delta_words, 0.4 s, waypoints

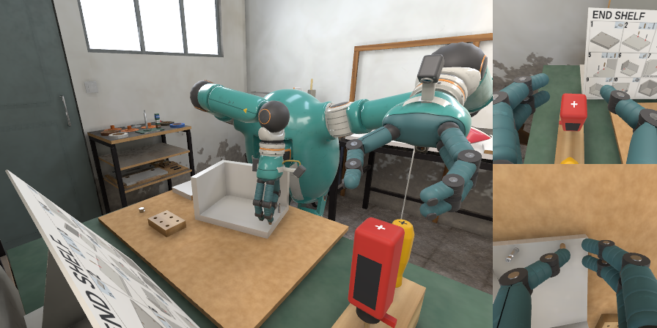R 45 322 566, -6 99 -13, -44 -15 -89, 13, tips 0 -14 144, 12 16 146, -12 16 146. L 150 118 256, -62 50 -60, -69 0 72, 61, tips 0 40 145, 12 -39 146, -12 -39 146. Base. Camera 391, -1 32 95, 100 3 0

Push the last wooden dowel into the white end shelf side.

R left 1 down 11 near 2 tipaway 0 open 7t500493504i500500500m500499499 L down 1 near 2 tipaway 0 open 1t500501500i500500500m500500500 B500500500
